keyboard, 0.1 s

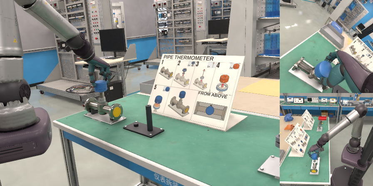R -204 242 1155, -1 100 0, 67 1 74, 52, tips 13 13 124, 23 80 125, 5 80 125, -10 43 56, -22 42 51. Base. Camera 1214, -2 26 97, 100 8 0

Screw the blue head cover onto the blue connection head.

> d1 e6 x15
